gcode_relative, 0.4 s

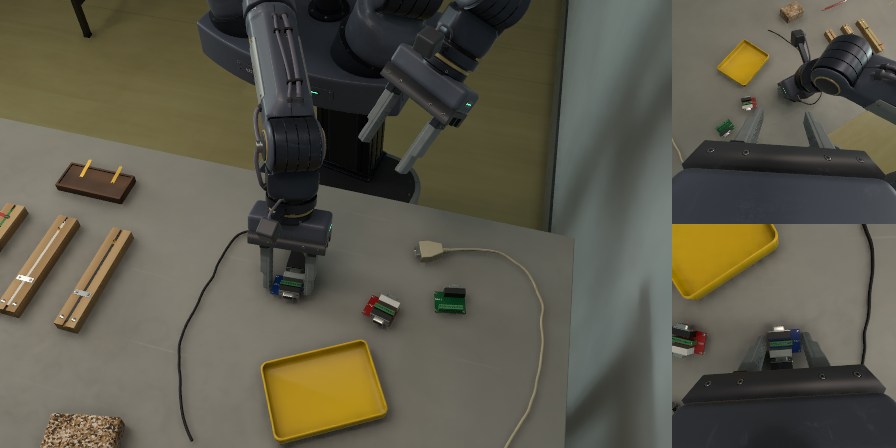R 595 244 17, 34 9 -94, 26 -97 0, 51. L 465 333 219, 57 -30 -77, -37 -93 9, 58. Camera 1000 521 793, -55 -27 -79, -44 90 0

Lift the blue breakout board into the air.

T1 G91 G1 X-0.3 Y-0.7 Z8.6 A0.1 B-0.3 C-0.5 S31.8
